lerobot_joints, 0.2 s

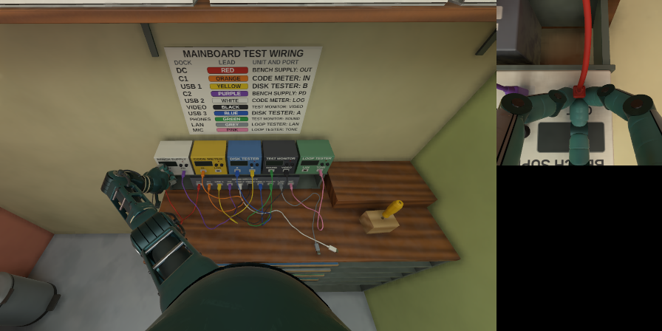R joints -47 50 39 -45 -95 2, 612 341 163, 82 1 -58, 28 87 41, 1, tips 0 -13 151, 11 6 151, -1 0 146. Torso joints 774. Base. Head 0 50. Camera 101 -1 815, 65 0 -76, 0 -100 0
{"j1.pos": -47.4, "j2.pos": 49.6, "j3.pos": 39.3, "j4.pos": -44.5, "j5.pos": -95.2, "j6.pos": 2.1, "grip.pos": 1, "thumb_x.pos": 0.0, "thumb_y.pos": -12.9, "thumb_z.pos": 151.1, "index_x.pos": 11.0, "index_y.pos": 6.4, "index_z.pos": 151.4, "middle_x.pos": -0.8, "middle_y.pos": 0.4, "middle_z.pos": 146.0, "t1.pos": 773.7, "forward.pos": 0.0, "left.pos": 0.0, "turn_left.pos": 0.0, "pan.pos": 0.0, "tilt.pos": 50.0}

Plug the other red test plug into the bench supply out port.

{"j1.pos": -47.0, "j2.pos": 50.6, "j3.pos": 36.5, "j4.pos": -44.4, "j5.pos": -93.8, "j6.pos": 3.0, "grip.pos": 6, "thumb_x.pos": 0.0, "thumb_y.pos": 6.1, "thumb_z.pos": 140.1, "index_x.pos": -13.5, "index_y.pos": -9.1, "index_z.pos": 132.9, "middle_x.pos": 10.3, "middle_y.pos": -6.1, "middle_z.pos": 138.5, "t1.pos": 773.4, "forward.pos": 0.0, "left.pos": 0.0, "turn_left.pos": 0.0, "pan.pos": 0.0, "tilt.pos": 49.9}
